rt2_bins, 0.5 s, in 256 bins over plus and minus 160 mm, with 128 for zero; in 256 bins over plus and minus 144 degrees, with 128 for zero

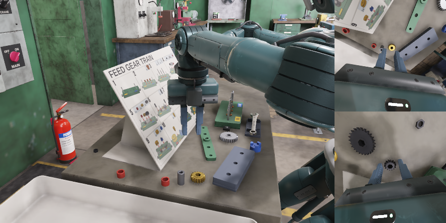R 472 -216 875, 0 0 -100, -87 -50 0, 43. L 379 260 988, 0 0 -100, -94 -35 0, 22. Base. Camera 260 812 1274, 29 -88 -39, -95 -30 -2

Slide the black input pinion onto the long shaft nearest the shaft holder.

0 128 128 128 128 128 128 254 128 128 128 128 128 128 203 128 128 128
